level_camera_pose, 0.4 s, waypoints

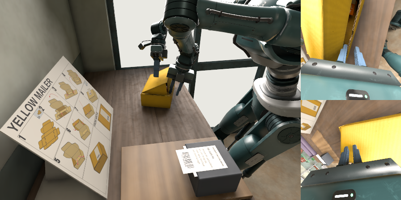R 17 347 774, -9 86 -50, 16 50 85, 13. L 99 424 744, -25 97 5, 95 25 -17, 23. Base. Camera 1296, -1 53 85, 100 3 0
R504587444491586450516550585013 L525606436475597505595525483023 B500500500

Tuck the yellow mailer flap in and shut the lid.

R507591443492586450516550585013 L526604436476597505595524483022
